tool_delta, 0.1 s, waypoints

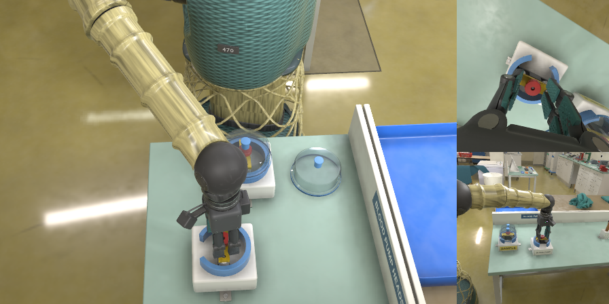R -15 946 511, 0 100 0, -22 0 97, 46. Camera 1065, 0 80 61, 100 0 0

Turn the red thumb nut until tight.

R500500500500500499504
